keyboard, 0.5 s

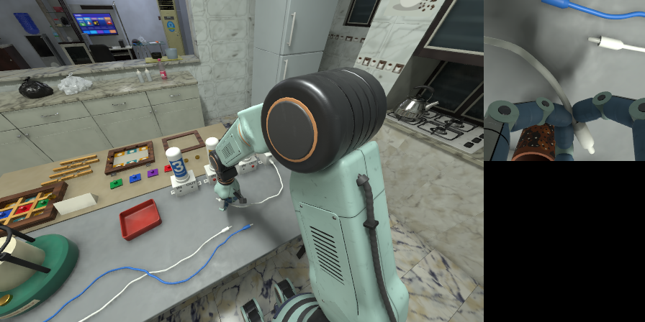R -56 589 374, 0 100 0, -98 0 -21, 2, tips 0 -1 131, 12 10 131, -9 5 130. Base. Camera 678, 0 68 73, 100 0 0

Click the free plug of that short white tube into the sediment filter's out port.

> d28 r26 w64 e34 x2 thumb 0 -2 3 index 3 2 4 middle -3 2 4
